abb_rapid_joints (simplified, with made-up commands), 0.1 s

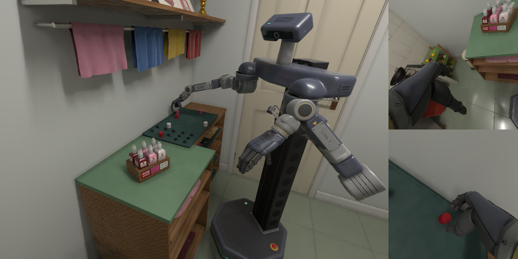R joints 90 79 -105 46 95 -35 -6, 380 -746 68, 0 0 -100, 77 -64 0, 41, tips 15 19 124, 23 75 125, 6 75 125, -10 40 66, -22 39 59. L joints 101 62 -56 144 78 -101 27, 293 293 265, 0 0 -100, -100 0 0, 96, tips 15 12 123, 21 -106 124, 4 -106 125, -13 -107 122, -28 -104 102. Torso joints 584. Base. Camera 666 773 678, -25 -86 -45, -96 27 4
T_ROB_R: MoveAbsJ [90.1,78.8,-104.7,46.1,95.3,-34.8,-5.5], v10, fine, tool0;
T_ROB_R: g_MoveTo 41.3;
T_ROB_R: Set_thumb [15.2,18.7,124.1];
T_ROB_R: Set_index [23.4,74.9,125.3];
T_ROB_R: Set_middle [6.4,75.0,125.3];
T_ROB_R: Set_ring [-9.9,40.1,65.8];
T_ROB_R: Set_little [-21.6,39.5,59.5];
T_ROB_L: MoveAbsJ [101.2,61.8,-55.8,144.0,77.5,-100.8,27.4], v10, fine, tool0;
T_ROB_L: g_MoveTo 96.0;
T_ROB_L: Set_thumb [15.1,12.0,123.1];
T_ROB_L: Set_index [21.1,-105.7,124.2];
T_ROB_L: Set_middle [4.0,-106.2,125.3];
T_ROB_L: Set_ring [-12.5,-106.9,121.5];
T_ROB_L: Set_little [-28.1,-104.4,102.2];
Set_torso [583.5];
Set_base [0.0,0.0,0.0];

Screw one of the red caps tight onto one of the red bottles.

T_ROB_R: g_MoveTo 41.4;
T_ROB_R: Set_thumb [15.3,18.5,124.0];
T_ROB_R: Set_index [23.3,74.8,125.3];
T_ROB_R: Set_middle [6.4,74.9,125.3];
T_ROB_R: Set_ring [-9.9,40.0,65.7];
T_ROB_R: Set_little [-21.6,39.6,59.3];
Set_base [0.0,-0.1,0.0];
